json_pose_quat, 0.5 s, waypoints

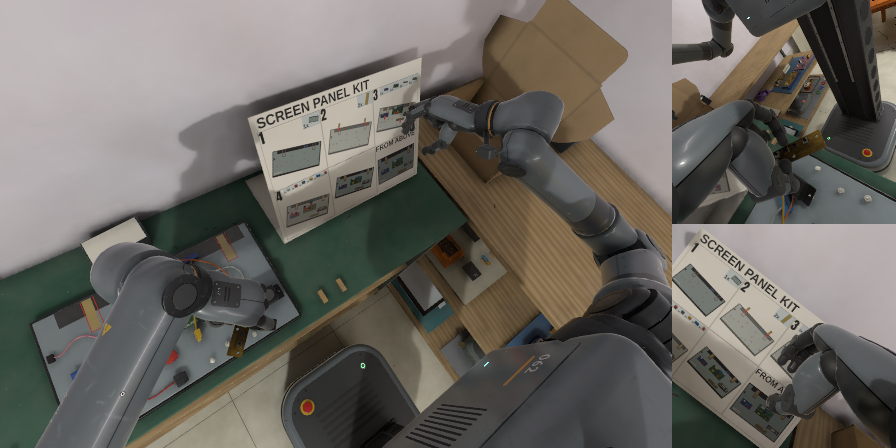R 521 -293 211, 18 12 -98, 97 14 19, 42, tips 16 18 124, 26 76 124, 6 76 125, -13 41 66. L 385 180 137, -3 -2 -100, 52 85 -4, 9, tips 17 -28 108, 25 -61 109, 6 -45 63, -13 -42 57. Base. Camera 280 196 733, 27 -38 -89, -54 -82 18
{"right": {"position": [0.521, -0.293, 0.211], "rotation": [0.028, 0.647, 0.754, 0.105], "gripper": 0.042, "thumb": [0.016, 0.018, 0.124], "index": [0.026, 0.076, 0.124], "middle": [0.006, 0.076, 0.125], "ring": [-0.013, 0.041, 0.066]}, "left": {"position": [0.385, 0.180, 0.137], "rotation": [0.013, -0.272, -0.962, 0.016], "gripper": 0.009, "thumb": [0.017, -0.028, 0.108], "index": [0.025, -0.061, 0.109], "middle": [0.006, -0.045, 0.063], "ring": [-0.013, -0.042, 0.057]}, "base": [0.000, 0.000, 0.000]}

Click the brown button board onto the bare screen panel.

{"right": {"position": [0.521, -0.293, 0.210], "gripper": 0.041, "index": [0.026, 0.076, 0.125]}, "left": {"position": [0.383, 0.181, 0.092], "rotation": [0.015, -0.433, -0.901, 0.014], "gripper": 0.000, "thumb": [0.018, -0.038, 0.104], "index": [0.024, -0.051, 0.104]}}
